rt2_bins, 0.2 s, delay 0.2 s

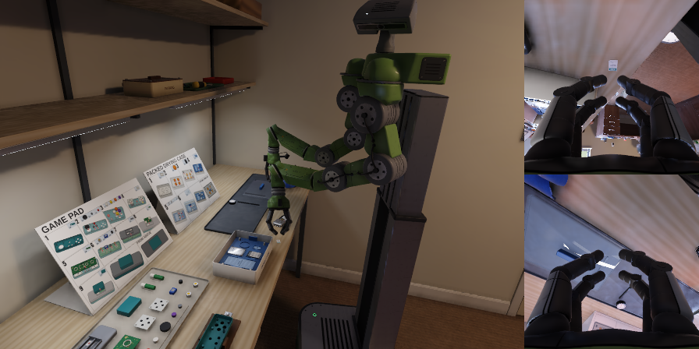R 421 -387 114, 0 0 -100, -40 91 0, 21, tips 18 -18 147, 18 18 147, -18 18 147, -18 -18 147. L 356 56 53, -9 46 -88, -98 -18 0, 13, tips 18 15 146, 18 -15 146, -18 -15 146, -18 14 146. Base. Camera 328 1186 730, 9 -93 -35, -99 -11 3

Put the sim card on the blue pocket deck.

0 128 128 128 128 128 128 212 128 128 128 128 128 128 128 128 128 128 128 128 127 130 121 128 128 128 227 128 128 128 128 128 128 128 128 128 128 128 128 128 128 128
